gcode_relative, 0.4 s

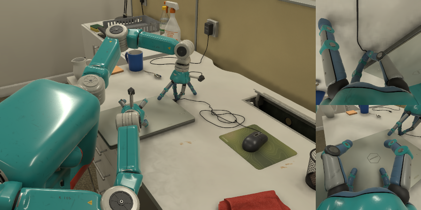R 236 316 64, -26 90 -35, 75 -4 -66, 93, tips 0 -53 123, 53 0 123, 0 53 123, -53 0 123. L 344 549 18, -10 -9 -99, 71 -70 -1, 0, tips 0 3 123, 90 0 114, 0 -5 123, -91 0 113. Camera 630 -652 674, -26 83 -49, 96 29 -2

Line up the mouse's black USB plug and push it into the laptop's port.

T1 G91 G1 X0.0 Y0.0 Z0.0 A0.0 B0.0 C0.0 S115.9
T2 G91 G1 X-4.9 Y-5.4 Z-0.5
T2 M100 (thumb) 0.0 1.6 0.7
T2 M100 (index) -5.3 0.0 2.8
T2 M100 (middle) 0.0 -1.5 1.0
T2 M100 (ring) 3.5 0.0 1.7
